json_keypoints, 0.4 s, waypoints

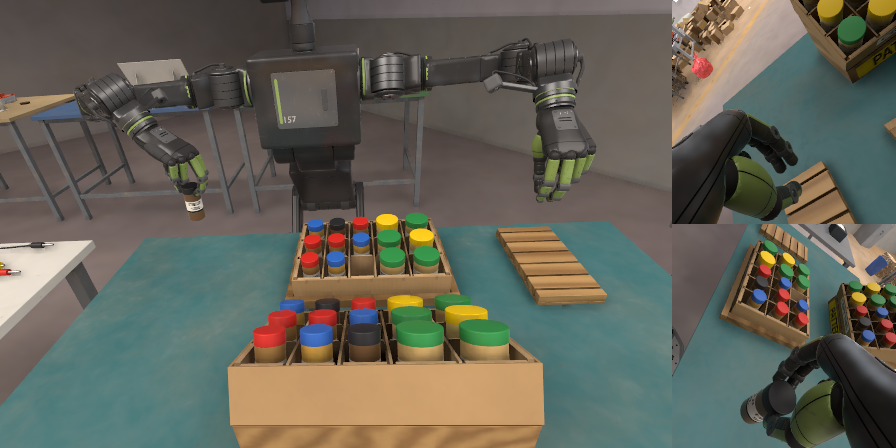R 381 -229 995, -2 -1 -100, 26 96 -2, 29, tips 15 24 124, 24 69 126, 6 67 126, -10 42 57, -22 41 51. L 480 457 1004, 0 -1 -100, -100 0 0, 15, tips 15 -32 124, 24 -62 126, 7 -62 125, -10 -41 66, -21 -39 59. Base. Camera 1088 138 1317, -85 -7 -51, -4 100 -7
{"right": {"points": [382.8, -227.3, 1114.7, 374.5, -252.5, 995.1, 387.3, -205.1, 994.3], "thumb": [15.5, 23.9, 124.3], "index": [23.5, 68.6, 125.6], "middle": [5.9, 67.4, 125.5], "ring": [-10.2, 41.6, 56.9], "little": [-21.6, 41.0, 51.4]}, "left": {"points": [481.0, 457.3, 1124.2, 463.0, 456.7, 1004.3, 497.9, 456.5, 1004.1], "thumb": [15.0, -31.8, 124.2], "index": [24.0, -61.7, 125.6], "middle": [6.7, -61.6, 125.3], "ring": [-10.2, -40.6, 66.0], "little": [-21.4, -38.8, 59.3]}, "base": [0.0, 0.0, 0.000]}

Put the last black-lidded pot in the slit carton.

{"right": {"points": [418.7, -111.8, 1113.9, 408.6, -127.0, 994.0, 426.6, -97.4, 993.8], "thumb": [16.2, 35.4, 122.3], "index": [22.8, 63.9, 124.4], "middle": [5.8, 61.8, 123.6], "ring": [-10.5, 41.8, 56.7], "little": [-21.4, 41.5, 50.8]}, "left": {"points": [481.3, 457.7, 1124.4, 463.3, 457.0, 1004.5, 498.1, 456.8, 1004.3], "thumb": [15.0, -31.8, 124.4], "index": [23.9, -62.3, 125.7], "middle": [7.3, -62.0, 124.4], "ring": [-10.3, -40.5, 65.0], "little": [-20.6, -39.0, 59.5]}, "base": [0.1, 0.0, 0.000]}
